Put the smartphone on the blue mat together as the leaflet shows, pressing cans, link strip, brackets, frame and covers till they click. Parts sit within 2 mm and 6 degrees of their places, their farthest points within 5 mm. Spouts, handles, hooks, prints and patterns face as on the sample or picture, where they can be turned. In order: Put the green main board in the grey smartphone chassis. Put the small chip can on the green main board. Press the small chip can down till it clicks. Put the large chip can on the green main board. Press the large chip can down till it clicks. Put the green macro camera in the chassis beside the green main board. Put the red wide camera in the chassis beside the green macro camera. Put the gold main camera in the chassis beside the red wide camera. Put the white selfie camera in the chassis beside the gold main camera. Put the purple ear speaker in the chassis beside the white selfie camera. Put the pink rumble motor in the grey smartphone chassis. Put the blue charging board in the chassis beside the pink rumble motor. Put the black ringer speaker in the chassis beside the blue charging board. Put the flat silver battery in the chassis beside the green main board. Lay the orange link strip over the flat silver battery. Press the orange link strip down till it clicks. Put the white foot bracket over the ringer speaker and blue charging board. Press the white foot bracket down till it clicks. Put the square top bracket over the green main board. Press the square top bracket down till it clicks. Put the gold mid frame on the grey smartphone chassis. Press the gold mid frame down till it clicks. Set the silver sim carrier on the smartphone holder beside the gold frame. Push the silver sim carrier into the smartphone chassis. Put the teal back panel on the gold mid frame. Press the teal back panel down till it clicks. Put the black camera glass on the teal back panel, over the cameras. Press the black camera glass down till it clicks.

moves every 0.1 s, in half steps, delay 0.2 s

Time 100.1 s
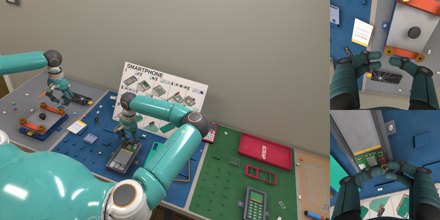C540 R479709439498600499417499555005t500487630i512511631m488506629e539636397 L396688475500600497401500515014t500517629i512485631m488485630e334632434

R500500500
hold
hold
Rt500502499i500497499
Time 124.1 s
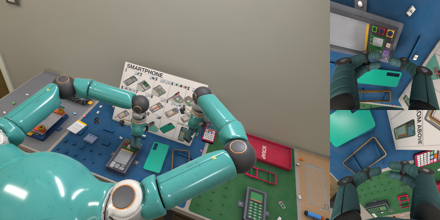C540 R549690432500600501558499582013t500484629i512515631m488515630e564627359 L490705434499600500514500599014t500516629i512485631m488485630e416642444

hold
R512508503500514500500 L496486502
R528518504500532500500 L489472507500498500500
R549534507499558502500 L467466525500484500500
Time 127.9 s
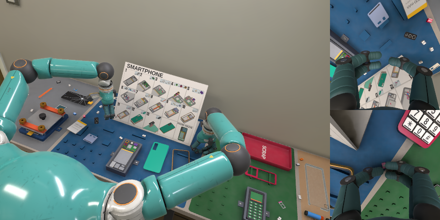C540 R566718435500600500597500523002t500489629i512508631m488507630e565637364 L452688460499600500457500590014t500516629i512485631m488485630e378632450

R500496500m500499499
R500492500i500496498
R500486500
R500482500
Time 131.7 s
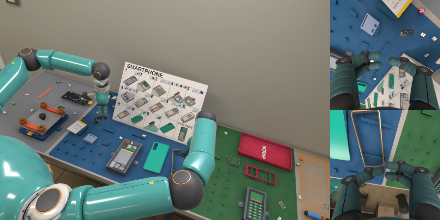C540 R546694398500600500599500489001t500490629i512509631m488507629e521628330 L448688459499600500490500599014t500516629i512485631m488485630e375632474

B496523477
B496519481
B497515485
B498510490
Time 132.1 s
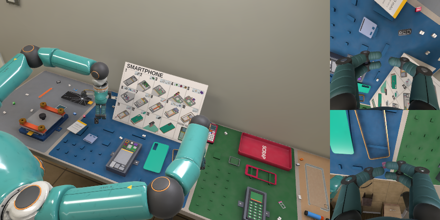C540 R541694392500600500599500483001t500490629i512509631m488507629e511628325 L446688460499600500496500600014t500516629i512485631m488485630e375632479

B499505495
hold
hold
hold
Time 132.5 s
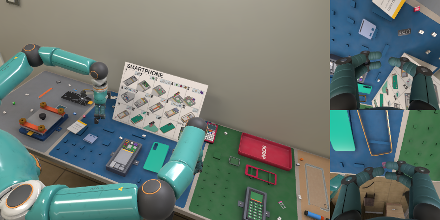C540 R540694391500600500598500481001t500490629i512509631m488507629e508628324 L446688460499600500498500600014t500516629i512485631m488485630e375632481

hold
R497500501500498500500
R484502504500490500500
R466506508500480500500i500495497
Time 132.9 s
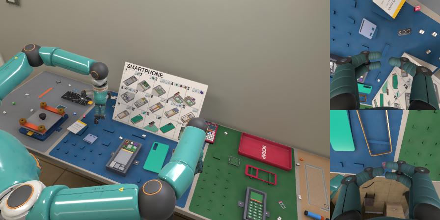C540 R539694391500600500599500483001t500490629i512509631m488507629e508628324 L446688460499600500498500600014t500516629i512485631m488485630e375632481

R436508514500464500500
R413512519500450500500
R402514522500442500500
R398514525500440500500e498492511
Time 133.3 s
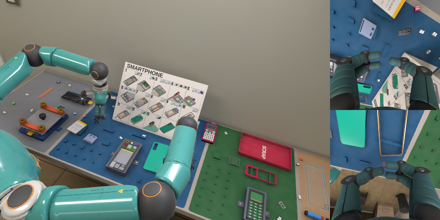C540 R524696394500600500599500514001t500490629i512509631m488507629e508628322 L446688460499600500498500600014t500516629i512485631m488485630e375632481

R397516524500440500500
R397516524500440500500
R397516524500440500500
R398516525500440500500
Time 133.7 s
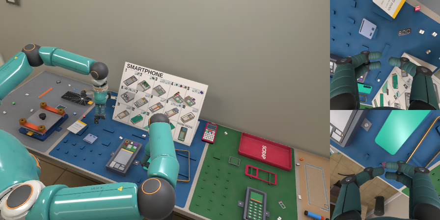C540 R504699399500600500586500552001t500490629i512509631m488507629e507627326 L446688460499600500498500600014t500516629i512485631m488485630e375632481

R401522524500440500500e498498547
R413530519500446500500e498502547
R446534513499468502500e501510535
R478536506501490503500e501516522
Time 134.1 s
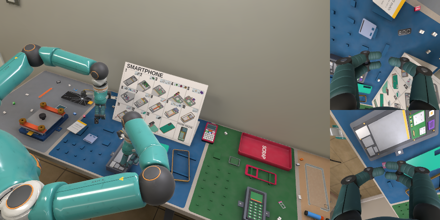C540 R481705404501600500552500585001t500490630i512509631m488507629e507627336 L446688460499600500498500600014t500516629i512485631m488485630e375632481

R495522501e501508505
hold
R502500501500500500500
hold
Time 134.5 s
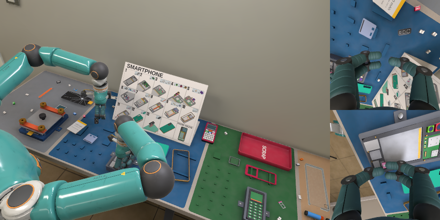C540 R480708405500600500551500586001t500490630i512509631m488507629e507629339 L446688460499600500498500600014t500516629i512485631m488485630e375632481

R501500498
R499502495
R497504494500498500500
R498504496
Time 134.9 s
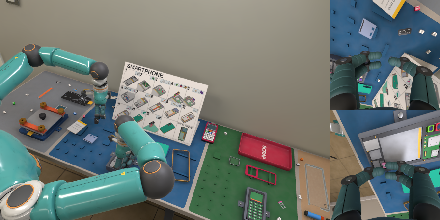C540 R480709404500600500551500586001t500490630i512509631m488507629e507629338 L446688460499600500498500600014t500516629i512485631m488485630e375632481

hold
hold
R500502500
hold
R500502500
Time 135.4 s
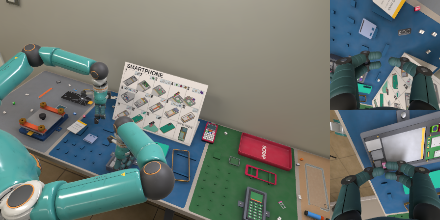C540 R479709404500600500550500587001t500490630i512509631m488507629e507630338 L446688460499600500498500600014t500516629i512485631m488485630e375632481

R500502500
R500504500
R500504500
hold
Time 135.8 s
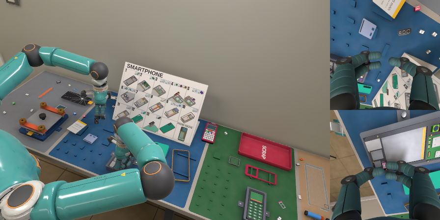C540 R479710404500600500550500587001t500490630i512509631m488507629e507630338 L446688460499600500498500600014t500516629i512485631m488485630e375632481

R500502500
hold
hold
Rt500502499i500496498
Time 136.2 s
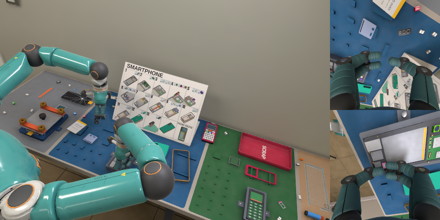C540 R479710404500600500550500587001t500490630i512509631m488507629e508630338 L446688460499600500498500600014t500516629i512485631m488485630e375632481

Rt500501500i500499499
Rt500499500i500501500m500501500
Rt500498500i500502500m500503500
Rt500496500i500504500m500504500
Rt500495500i500506500m500506501
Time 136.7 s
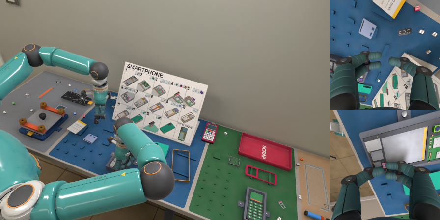C540 R479710404500600500550500587002t500489630i512510631m488508629e508630338 L446688460499600500498500600014t500516629i512485631m488485630e375632481

Rm500506501
hold
hold
hold
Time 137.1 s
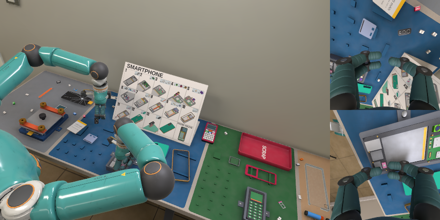C540 R479710404500600500550500587013t500485630i512515631m488514630e508630338 L446688460499600500498500600014t500516629i512485631m488485630e375632481

hold
R500496500
R500492500
R500486500
R500484500
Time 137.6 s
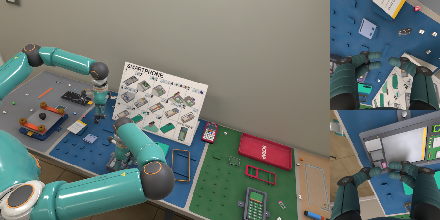C540 R479710404500600500550500587014t500484630i512515631m488515630e507630338 L446688460499600500498500600014t500516629i512485631m488485630e375632481

R500490500
hold
hold
R502486497 L491500511500494500500
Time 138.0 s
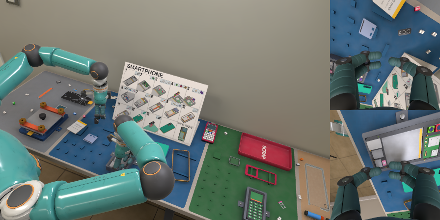C540 R479707404500600500550500587014t500484630i512515631m488515630e507629338 L446688460499600500498500600014t500516629i512485631m488485630e375632481

R509472489498502499500 L480502527500488500500
R531466467498514499500 L464502551500478500500
R552468445500524500500 L451504569500470500500
R563474430502528501500 L444504578500466500500
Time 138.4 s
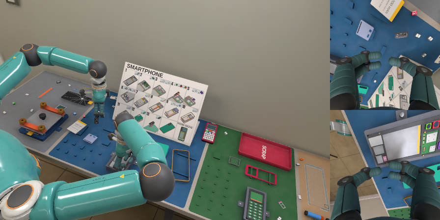C540 R484702399500600500556500583014t500484630i512515631m488515630e507627333 L440689468499600500485500599014t500516629i512485631m488485630e369633483

R567478428500530500500 L443504580502464501500e435496513
R570480427498530499500e485496413 L442502582502464501500e436494507
R570480427498530499500 L442504582500464500500e440498507
R570480427500530500500 L442504582500464500500
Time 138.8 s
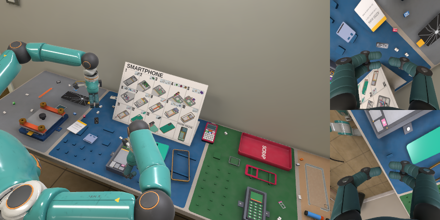C540 R497697385500600500571500570014t500484630i512515631m488515630e506627312 L429690483499600500462500593014t500516629i512485631m488485630e355633486

R569480429500530500500 L442506582502464501500
R569480429500530500500 L443504583502464501500
R561482434498526499500 L443504583500464500500
R547486451498520499500 L442504582500464500500
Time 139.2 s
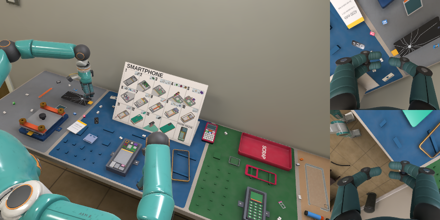C540 R512693369499600501585500552014t500484630i512515631m488515630e501629295 L416691502500600500438500579014t500516629i512485631m488485630e343634487

R530492469500514500500 L442504582502464501500e467502497
R513496485 L442504582502464501500e474500497
R505500496 L443504580503464499500e480500498
R502500501498500499500 L443510580502462501500
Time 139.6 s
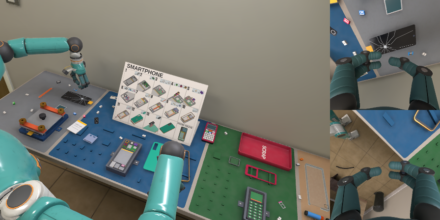C540 R519691361499600501591500542014t500484630i512515631m488515630e498629289 L403691520500600499419500559014t500516629i512485631m488485630e337635487

L446516578502464501500
L457544558502474501500
L471564539500486500500
L486560520500494500500
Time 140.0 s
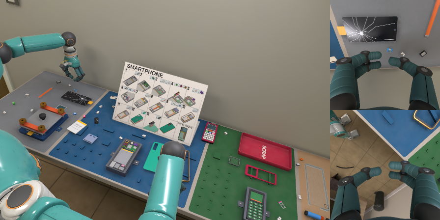C540 R519691361500600500591500542014t500484630i512515631m488515630e498629290 L392696536500600500407500536014t500516629i512485631m488485630e335638487

L497542505
L501520498
hold
hold
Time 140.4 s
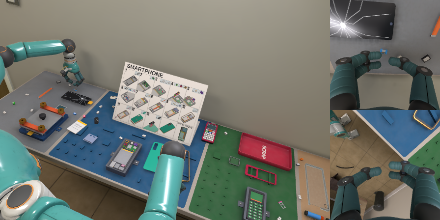C540 R519691361500600500591500542014t500484630i512515631m488515630e498630290 L390706538500600499406500534014t500516629i512485631m488485630e336642488

hold
L502512501
L505528503500498500500
L507540504
L505542503e512508503
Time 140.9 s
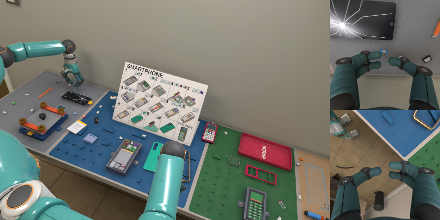C540 R519691361500600500591500542014t500484630i512515631m488515630e498629290 L391708539500600500406500534014t500516629i512485631m488485630e336643488

L502532501e508508502
L501518503e503504499
L500510500e500504500
hold
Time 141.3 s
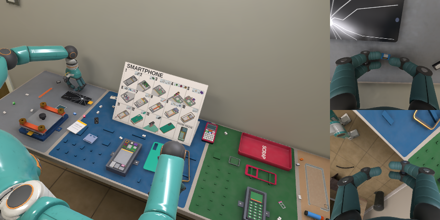C540 R519691361500600500591500542014t500484630i512515631m488515630e498629290 L392716539500600499406500533014t500516629i512485631m488485630e338645488

hold
Lm500500501
hold
Lt500496501i500505500m500504501
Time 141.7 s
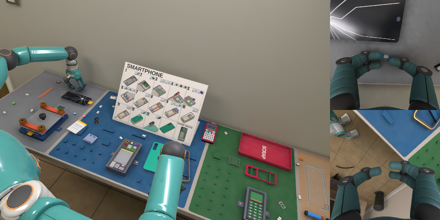C540 R519691361500600500591500542014t500484630i512515631m488515630e498629290 L392716539500600500406500533012t500515629i512486630m488486630e338645488

R500500500 L498500499m500505500
L497498501t500496501i500505500m500505500
L499498502t500502500i500500499m500505500
Lm500505500
L500500500m500505500
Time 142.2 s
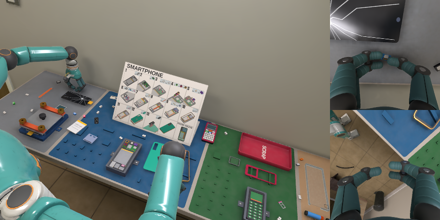C540 R519691361500600500591500542014t500484630i512515631m488515630e498629290 L392715539500600500406500533007t500513630i512487632m488491630e338645488

Lt500498499i500502499m500500499
Lt500499500i500501500m500499500
Lt500494500i500505500m500502500
hold
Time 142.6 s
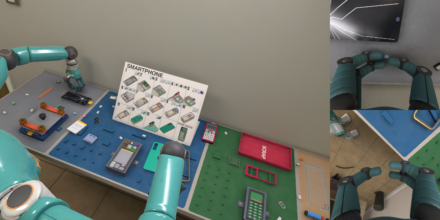C540 R519691361500600500591500542014t500484630i512515631m488515630e498629290 L392715539500600500406500533006t500514629i512488630m488494630e338645488

L500498500t500495500i500505500
L500496500t500500499i500501500m500500499
L500492500t500498498i500502498m500501499
L500486500t500497497i500503497
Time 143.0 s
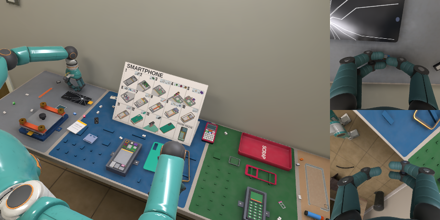C540 R519691361500600500591500542014t500484630i512515631m488515630e498629290 L392715539500600500406500533000t500510630i512490632m488496630e338645488

L500482500m500502500
L500482500i500504498
L500484500t500497499
hold
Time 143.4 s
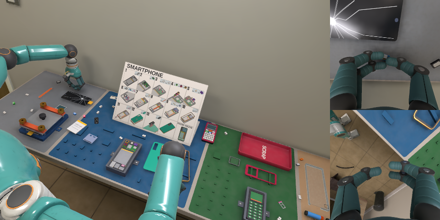C540 R519691361500600500591500542014t500484630i512515631m488515630e498629290 L392711539500600500406500533000t500510629i512490631m488497630e338643488

hold
hold
L500484500
L501462498
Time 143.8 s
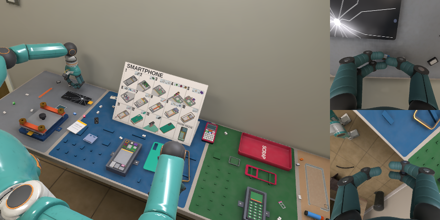C540 R519691361500600500591500542014t500484630i512515631m488515630e498629290 L391710539500600500406500533000t500510629i512490631m488498630e337643488

L507434492
L514418480500498500500
L529434454
L545462429500496500500e495470493
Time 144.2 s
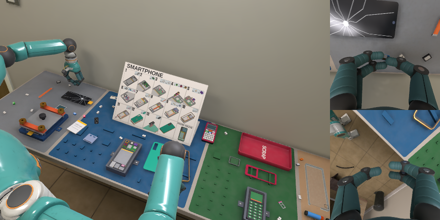C540 R519691361500600500591500542014t500484630i512515631m488515630e498629290 L393697537500600500405500532000t500510629i512490631m488498630e337638487

L553482415e499478495
L556494410500496500500e505490499
L555500409e512494500
L555502409500498500500e521494500
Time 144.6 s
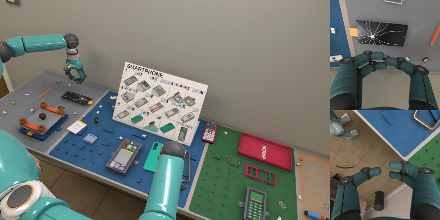C540 R519690361500600500591500542014t500484630i512515631m488515630e498629290 L404692519500600500405500530000t500510629i512490631m488498630e336634486

L556502410498496499500e530494501
L556500410498496499500
L557500408
L556500410500496500500
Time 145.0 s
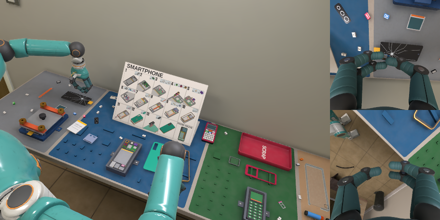C540 R519690361500600500591500542014t500484630i512515631m488515630e498629290 L415692502500600500404500528000t500510629i512490631m488498630e342633487

L556498410
L557500408499496497500e555488492
L556500410
L556500410498498499500
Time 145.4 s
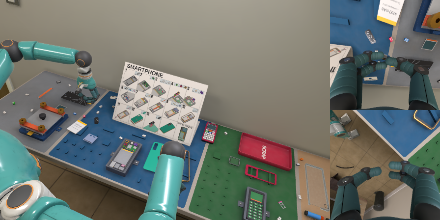C540 R519691361500600500591500542014t500484630i512515631m488515630e498629290 L427692481500600500403500526000t500510629i512490631m488498630e354632486

L556502410498496499500
L556500410
L555498409500498500500i500505497e574490471
L555498409500496500500e575488465
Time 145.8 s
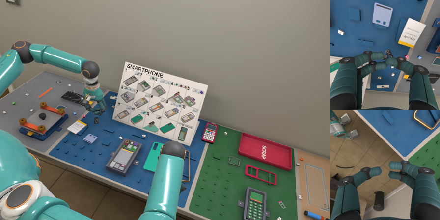C540 R519691361500600500591500542014t500484630i512515631m488515630e498629290 L440692461500600500403501523000t500510630i512490631m488498630e370631482

L555500409e576492460
L556500410499496497500
L556500410
L556500410500498500500
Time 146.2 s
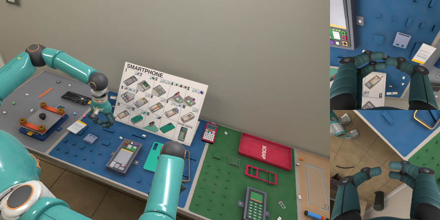C540 R519690361500600500591500542014t500484630i512515631m488515630e498629290 L452692441500600500402500521000t500510630i512490631m488498630e387629474

L557500408500496500500e570500439
L556500407e566500434
L555502409498496499500e564504428
L553510413e558508427
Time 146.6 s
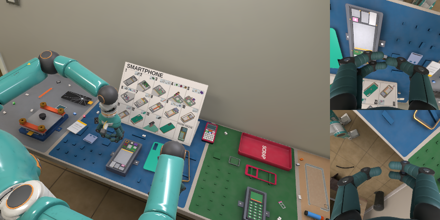C540 R519691361500600500591500542014t500484630i512515631m488515630e498630290 L466692419500600500402500518000t500510630i512490631m488498630e403630460

L542542432e547520442
L530566452501498498500e532536461
L514562476e521538480
L504544493e506524497
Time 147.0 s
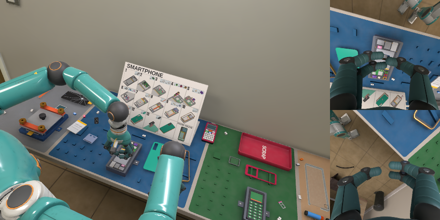C540 R519690361500600500591500542014t500484630i512515631m488515630e498629290 L475698404500600499401500516000t500510630i512490631m488498630e414634447

L500522500
L499508502
hold
hold
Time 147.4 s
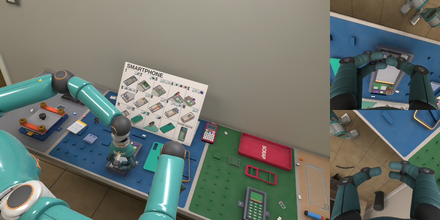C540 R519691361500600500591500543014t500484630i512515631m488515630e498630290 L476706402500600500401500515000t500510630i512490631m488498630e415638446

L497502498497500501500
L495504497495500501500
hold
hold
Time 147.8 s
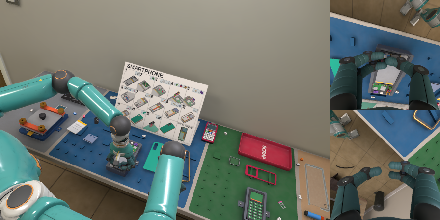C540 R519691361500600500591500542014t500484630i512515631m488515630e498630290 L475707402500600497401500515000t500510630i512490631m488498630e415638447

L500500500
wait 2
L500502500
hold
L501504498
hold
